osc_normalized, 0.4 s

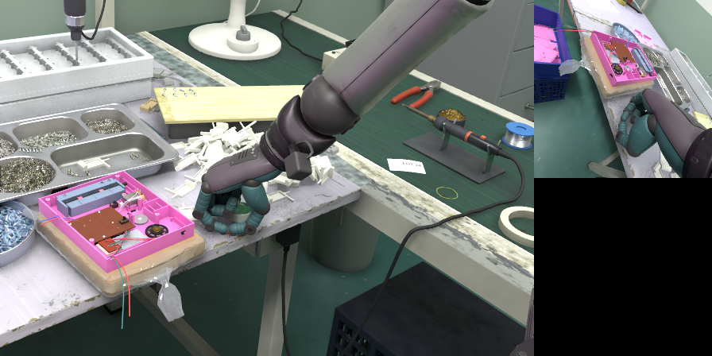R 292 548 -3, 0 0 -100, -26 97 0, 0, tips 18 37 106, 19 52 108, 6 43 71, -10 41 62, -21 39 57. Camera -442 247 554, 82 28 -50, 38 -92 10

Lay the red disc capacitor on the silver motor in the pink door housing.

[-0.001, 0.003, 0.147, -0.023, -0.001, -0.071, 1.00, 0.000, 0.000, 0.000, 0.000, 0.000, 0.000, 0.000, 0.000, 0.000, 0.000, 0.000, 0.000, 0.000, 0.000, 0.000]
